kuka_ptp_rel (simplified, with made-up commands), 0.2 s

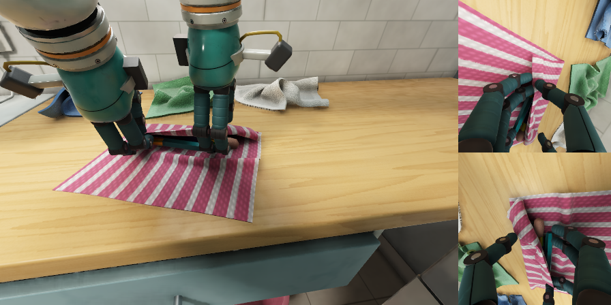R joints 85 38 -74 101 71 -90 -76, 465 -59 913, 21 -9 -97, -89 38 -23, 55, tips 0 -37 145, 12 35 146, -12 36 147. L joints 104 44 -105 114 -122 62 104, 481 69 908, 49 -2 -87, 87 -2 49, 0, tips 0 9 145, 12 -12 147, -12 -5 147. Torso joints 485. Base. Head -11 35. Camera 195 -17 1059, 80 -16 -57, -19 -98 0

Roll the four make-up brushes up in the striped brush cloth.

R: PTP_REL {A1 -0.28, A2 -0.05, A3 -0.18, A4 -0.06, A5 -0.31, A6 0.24, A7 0.00}
R: GRIP(55.3)
L: GRIP(0.0)
